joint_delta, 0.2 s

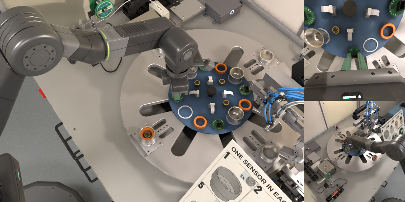R joints -14 59 53 0 69 29, 718 98 39, 0 0 -100, -26 -97 0, 18. Torso joints 493. Base. Camera 479 -371 877, 16 48 -86, 93 -36 -3

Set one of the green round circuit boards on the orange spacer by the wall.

R504468523500510461482 B500500500
